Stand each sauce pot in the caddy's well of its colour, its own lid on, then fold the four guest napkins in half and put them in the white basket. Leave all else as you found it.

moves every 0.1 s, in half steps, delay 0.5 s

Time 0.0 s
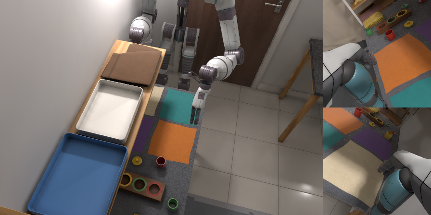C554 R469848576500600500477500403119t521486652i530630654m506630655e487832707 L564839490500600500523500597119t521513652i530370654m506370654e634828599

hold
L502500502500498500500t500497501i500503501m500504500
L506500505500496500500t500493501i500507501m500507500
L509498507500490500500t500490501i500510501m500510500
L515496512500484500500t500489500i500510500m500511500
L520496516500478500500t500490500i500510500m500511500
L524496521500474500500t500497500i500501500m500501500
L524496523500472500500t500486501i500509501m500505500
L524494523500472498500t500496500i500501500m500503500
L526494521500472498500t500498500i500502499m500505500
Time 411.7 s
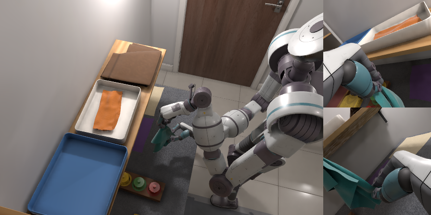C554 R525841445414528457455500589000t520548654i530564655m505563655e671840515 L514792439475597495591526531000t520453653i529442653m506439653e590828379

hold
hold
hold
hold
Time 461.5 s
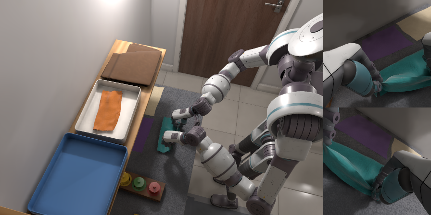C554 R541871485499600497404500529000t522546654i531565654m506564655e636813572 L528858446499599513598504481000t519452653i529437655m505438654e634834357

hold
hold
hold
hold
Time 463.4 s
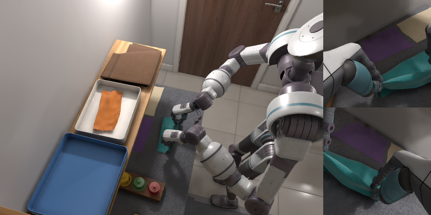C554 R540862488496600494404498526000t523546654i533564654m506563655e636809577 L527855446498599512598504480000t519452653i529437655m505438654e632834357

R489468507502498504500 L494480501498502504500
R489472507 L494482501
R491476505e489488509 L494482501
R494482503500500502500 L494486501
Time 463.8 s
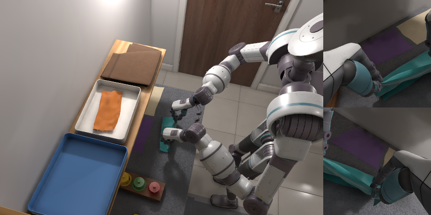C554 R538855490494600494403496524000t522548654i533564655m506560654e636806581 L526852447497599511598505479000t519452653i529437655m505438654e631834357

R496490502 L494492499498502502500
hold
L500500498500500500500
hold
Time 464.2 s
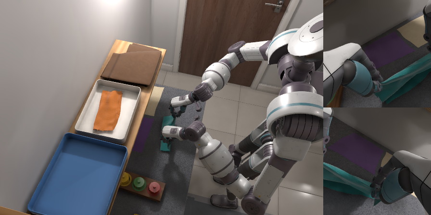C554 R535848492492600494403494523000t522548654i533564655m506560654e635804582 L525848447495599510597507478000t519452653i529437655m505438654e628834358

hold
hold
hold
hold
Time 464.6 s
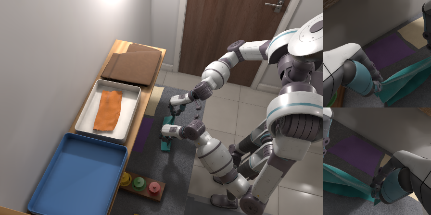C554 R534846492492599494403493523000t522548654i533564655m506560654e633802583 L524846448495599509597507477000t519452653i529437655m505438654e626834358

hold
R500496502 L498496498
R498488502 L498488498
R496478502502498502500 L496478500
R496468502 L494468499500500502500
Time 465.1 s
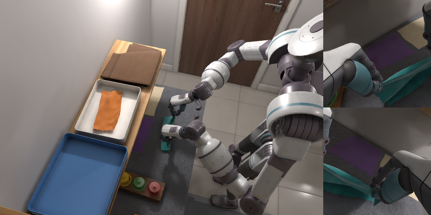C554 R534846492492599494403493523000t522548654i533564655m506560654e633802583 L524846448495599510597507477000t519452653i529437655m505438654e626834358

R494458501500500502500 L492458499
R492452501500500502500 L490452497500500504500e472494499
R490452501502500502500 L490450497e470494499
R490452497502500504500 L490450495502500502500e472496501
R490452497e476488501 L488450495502500504500
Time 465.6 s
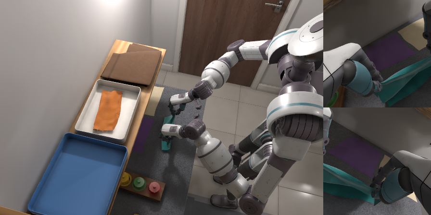C554 R534844492491599494403492523000t522548654i533564655m506560654e633802583 L524844448495599510597507477000t519452653i529437655m505438654e625834359

R488450495502500504500e472488499 L489452491500500504500
R487448491502500504500e471490493 L485450488500500504500
R487454487502500504500e471496489 L486454482502500504500
R488454485502500504500e469496487 L486454480501500506500
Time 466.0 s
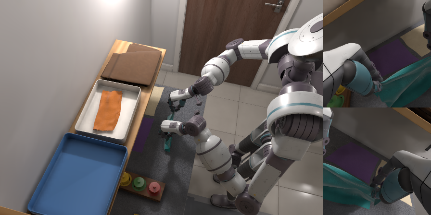C554 R532834492489599495403491522000t522549654i533564655m506560654e629800584 L522834448492599510597510477000t519452653i529437655m505438654e620833359

R488456481502500504500e467496484 L488456479
R488454479502500504500e466496482 L489454475502500504500
R490458477502500504500e464498480 L489456475502500504500
R493464475502500504500e466500480 L491462473500498504500
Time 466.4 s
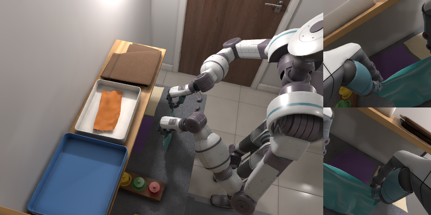C554 R530823491486599495403487522000t522548654i533564655m506560654e624798583 L520824446490599511597512477000t519453653i529437655m505438654e614832360

R494470477502500504500e472500483 L491468475500498504500
R494478483 L494478481
R497488492 L495488487500500502500
R498494496 L499494494
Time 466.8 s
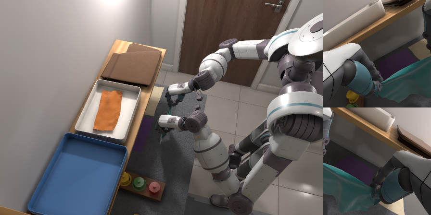C554 R527814487483598496404484522000t522548654i533564655m506560654e617797580 L517814442486598512596516477000t519453653i529437655m505438654e610830358

R500498500
hold
L498500498
hold
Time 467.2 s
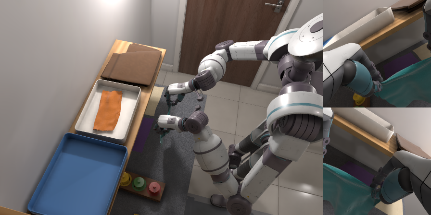C554 R525807482480598497404481522000t522548654i533564655m506560654e611797576 L515807438484598512596519478000t519453653i529437655m505438654e607828355

hold
hold
hold
hold
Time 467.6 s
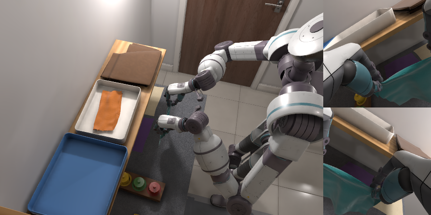C554 R525806481480598497404481522000t522548654i533564655m506560654e610797575 L515806437483598512596519478000t519453653i529437655m505438654e607828355

hold
hold
hold
hold
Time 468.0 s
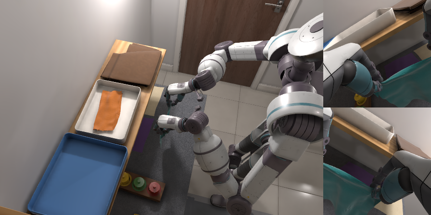C554 R525806481480598497404481522000t522549654i533564655m506560654e610797575 L515806437483598512596519478000t519453653i529437655m505438654e607828355

hold
hold
hold
hold
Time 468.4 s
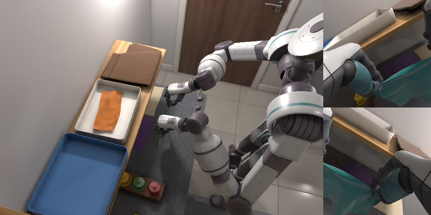C554 R525806481480598497404481522000t522549654i533564655m506560654e610797575 L515806437483598512596519478000t519453653i529437655m505438654e607828355

hold
hold
hold
hold
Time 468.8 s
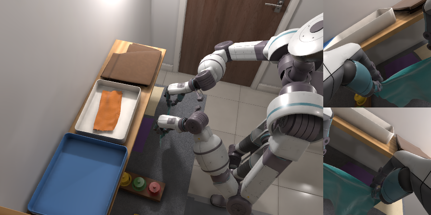C554 R525806481480598497404481522000t522549654i533564655m506560654e610797575 L515806437483598512596519478000t519453653i529437655m505438654e607828355

hold
R498496500500500502500 L498496496
R496488496 L495488493500500502500
R493476491500500502500 L491474489
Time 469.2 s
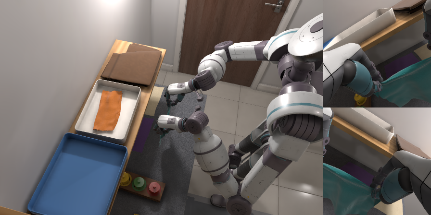C554 R525806481480598497404481522000t522549654i533564655m506560654e610797575 L515806437483598512596519478000t519453653i529437655m505438654e607828355

R489464489502500504500 L488464485502500504500
R484454484502500504500 L484454480501500506500
R484450482501500506500e458484481 L482450478501500506500
R484446482503500506500e456480481 L482446476501500506500
R484446482503500506500e456482479 L482446476501500508500
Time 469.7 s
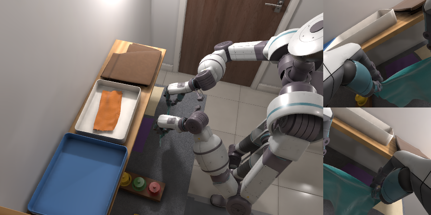C554 R525804481479598497404480522000t522548654i533564655m506560654e609797575 L514805436483598512596520478000t519453653i529437655m505438654e606827355

R484444482501500508500e458480477 L482444478501500508500
R484448482501500508500e462480480 L482444478501500508500
R484444482503500508500 L482442478501500508500
R486444482503500508500 L484444476501500508500
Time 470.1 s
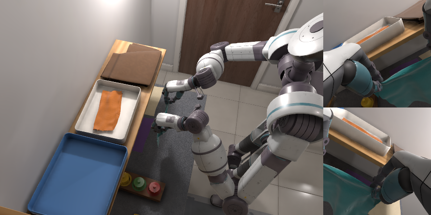C554 R521795477475597498405476522000t522549653i533564655m506560654e602795571 L511795433479597513595524478000t519453654i529437655m505438654e601825353

R486446480503500508500 L484446476501500510500
R486444482503500510500 L484444476503498510500
R486444482503500510500e466472482 L484444476503498510500
R486444482503500510500e465470484 L486444478503500510500
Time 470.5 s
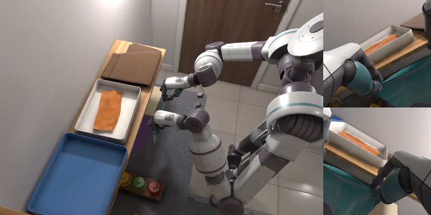C554 R518783473470595499407471522000t522549653i533564655m506560654e593791566 L507783429473595514593529478000t519453654i529437655m505438654e594822352

R486444484503500510500e466470482 L484444478503500510500
R486446484503500510500e468472482 L484444480501500510500
R484444484501500508500e468470482 L482444480501500508500
R481444486501500506500e468468482 L480442482501500508500
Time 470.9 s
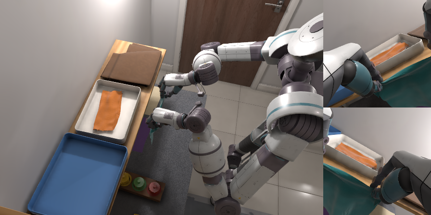C554 R514771469464593501409464521000t522549653i533564655m506560654e585787561 L504771424467593516591536479000t519453654i529437655m505438654e588818350

R481444488501500506500e470468483 L480444484501500506500
R479444490501500506500e470468483 L480444484501500506500
R479442492e472464483 L477442485
R477446491502500504500e474466483 L475446487500498504500
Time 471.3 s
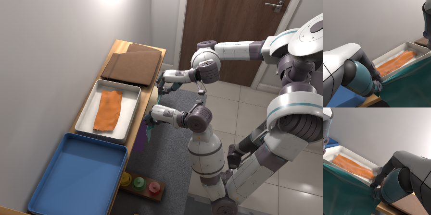C554 R511759465457590503412457520000t522549653i533564655m506560654e577780557 L501759421460590517588543479000t519453654i529437655m505439654e583814349

R468450495e477466487 L469448491500498504500
R460460500 L460458496
R451472509 L449472503
R444484514 L443484510500500500500
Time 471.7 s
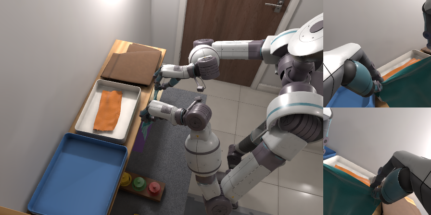C554 R507747462453588504414454520000t522549653i533564655m506560654e571773552 L496747418457588518586546479000t519453654i529437655m505439654e575808349

R440492518498500498500 L438492513500500498500
R440494518e497488506 L438492513500500498500
R438498517498498498500e497488506 L438498511498500498500
R440504518498498496500e498492504 L440504512498500496500
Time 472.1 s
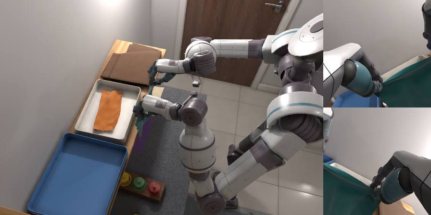C554 R500737461452588504414453520000t522549653i533564655m506560654e565766549 L489737417455588518586548480000t519453654i529437655m505439654e565800350

R442512516497500494500e498496500 L440510512499500494500
R444516516497500494500 L442516512499500494500
R450522515499500494500 L449522511499500494500
R459524512499500494500 L459524510497500494500
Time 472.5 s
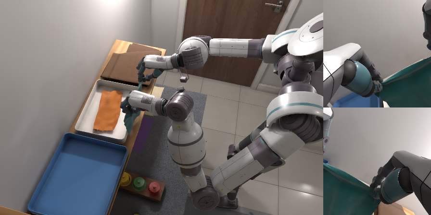C554 R487736464454589504413454520000t522549653i533564655m506560654e564763548 L477736420457589518587546480000t519453654i529437655m505439654e559796354

R471520509498500496500 L471518505498500496500
R483512506498500498500 L482510502500498498500
R494506503 L492506499
hold
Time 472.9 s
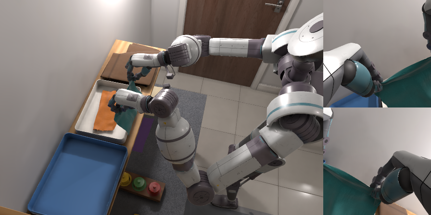C554 R475738467459591502411459521000t522549653i533564655m506560654e563762548 L465739422462591517589541479000t519453654i529437655m505439654e554792358

hold
hold
hold
hold
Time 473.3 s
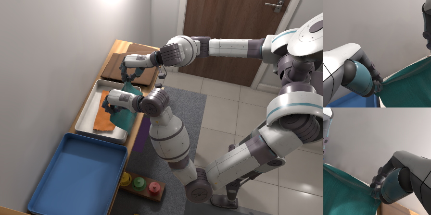C554 R470742468462592502410463521000t522549653i533564655m506560654e563763547 L459742424465592516590537479000t519453654i529437655m505438654e552791360

R496504504500500498500 L496502500
R492506503 L492506499498500498500
R485510504498500496500 L484512502498500496500
R477516508498500496500 L475516503498500496500
R471520509499500494500 L469518505499500494500
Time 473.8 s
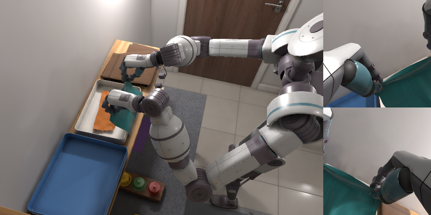C554 R470742468462592501410462521000t522549653i533564655m506560654e563763547 L459742424465592516590538479000t519453654i529437655m505438654e552791360

R467522510499500494500 L467520505499500494500
R467520510498500496500 L467520505498500496500
R469522511498500496500 L469522505498500496500
R469522509498500496500e498496500 L469522507498500496500
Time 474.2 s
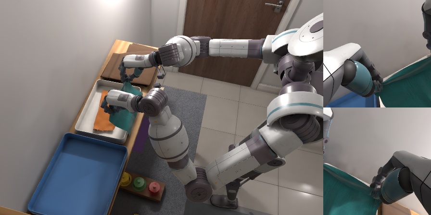C554 R468743468463593501409464521000t522549653i533564655m506560654e563763547 L458743424466593516591536479000t519453654i529437655m505438654e551791361

R469522509498500496500 L467522507498500496500
R469522511 L467522507
R469524511498500498500 L467522507498498498500
R469524509500500498500 L467522505498500498500
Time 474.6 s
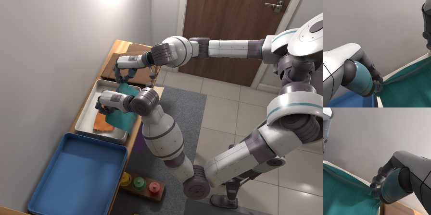C554 R462747470467595500408468522000t522549653i533564655m506560654e562763545 L452747425471594515592532478000t519453654i529437655m505438654e549789363

R469522509500500498500 L467522505500500498500
R469522509498500498500 L469524505500500498500
R467524508498500498500 L469524507498500498500
R467522510 L467520507
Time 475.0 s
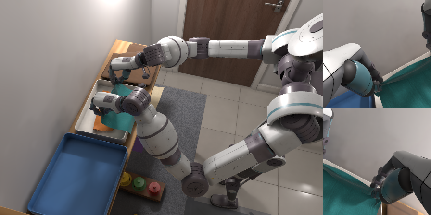C554 R456752471470596500407471522000t522549653i533564655m506560654e562763544 L445752427474595514593529478000t519453654i529437655m505438654e548788366

R467520510 L467518507
R471518509 L469516507
R475514507 L474514503502500502500
R483510506502500504500 L482510502502498504500
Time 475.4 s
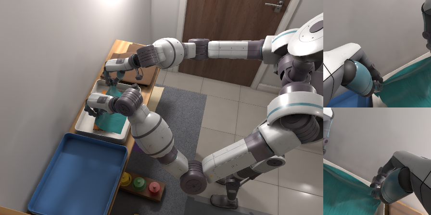C554 R449757473473596499406473522000t522549653i533564655m506560654e561763542 L439757428476596514594527478000t519453654i529437655m505438654e546787368

R489506505 L490506501
R496504504 L494504499500500502500
hold
hold
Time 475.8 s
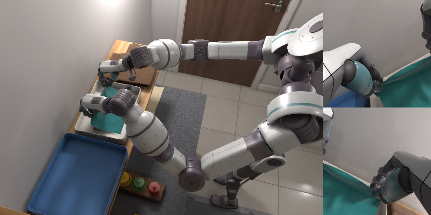C554 R443761475473596499406474522000t522549653i533564655m506560654e560763540 L432761430477596513594526478000t519453654i529437655m505438654e545786371

hold
R500504502 L500504498
R500508502498500498500 L502508498500500498500
R504514502 L504514498498500496500
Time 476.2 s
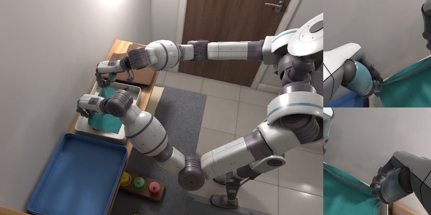C554 R440762475472596500406473522000t522549653i533564655m506560654e560763539 L429762431475596514594528478000t519453654i529437655m505438654e545786372

R506520501498500496500e505504507 L504520496498500496500
R510524499499500494500 L509522495498500496500
R514522498499500494500 L515522494499500494500
R521518496499500494500 L521516492499500492500
R526512497499500494500 L525512493499500492500
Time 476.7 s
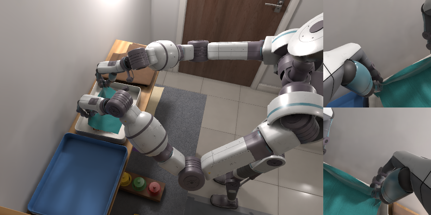C554 R440763475472596499406473522000t522549653i533564655m506560654e560764539 L429763431475596514594527478000t519453654i529437655m505438654e545787372

R529506495499500494500 L527506493499500494500
R529504495499500494500 L529504491496500496500
R529502495499498494500 L527500489498500496500
R529500495 L527500491498500496500
